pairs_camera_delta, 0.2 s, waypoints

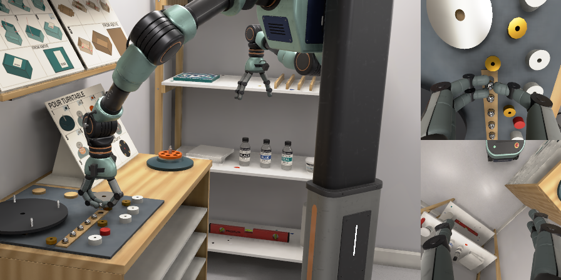R 172 -178 2206, -3 97 25, -86 10 -50, 126, tips 0 -75 146, 12 74 147, -12 74 147. L -297 184 1537, -3 97 25, 95 11 -30, 5, tips 0 12 129, 12 -11 131, -12 -10 130. Base. Camera 595, 3 -97 -25

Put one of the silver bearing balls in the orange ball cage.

R: position x=+0 y=+0 z=+0 rotation rx=+0.0 ry=+0.0 rz=+0.1 | L: position x=+7 y=-20 z=+13 rotation rx=+0.1 ry=-0.3 rz=+0.0 grip=-5 thumb thumb_x=+0 thumb_y=-2 thumb_z=-2 index index_x=+0 index_y=+4 index_z=-2 middle middle_x=+0 middle_y=+1 middle_z=-1 | base forward=-1 left=+1 turn_left=+0.0
